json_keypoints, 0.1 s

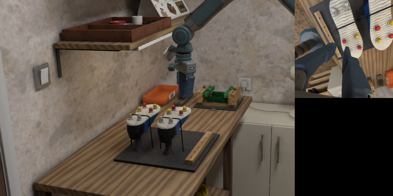R 611 -151 1058, 3 -5 -100, 61 -79 6, 23. Camera 476 1542 1557, 16 -94 -29, -99 -15 -5
{"arm": {"points": [607.5, -145.1, 1177.5, 598.4, -134.1, 1056.5, 624.5, -168.2, 1059.0]}}

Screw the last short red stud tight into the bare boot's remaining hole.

{"arm": {"points": [590.3, -140.2, 1210.6, 578.1, -132.5, 1089.5, 613.5, -156.9, 1092.1]}}
